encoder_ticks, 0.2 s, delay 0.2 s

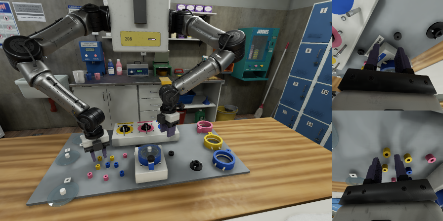R joints 65 35 -117 88 64 -50 48, 443 -212 51, 0 0 -100, -34 94 0, 31. L joints 74 23 -120 100 66 -58 26, 417 88 125, 0 0 -100, 88 47 0, 37. Torso joints 574. Base. Camera 1000 -37 504, -89 18 -42, 19 98 2
2782,2448,722,3054,2781,1474,2590,31,2891,2312,681,3182,2802,1386,2339,37,574,0,0,2048

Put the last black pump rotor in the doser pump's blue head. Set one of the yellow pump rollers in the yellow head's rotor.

2782,2448,722,3054,2781,1474,2589,31,2860,2344,720,3004,2888,1428,2282,37,575,0,0,2048
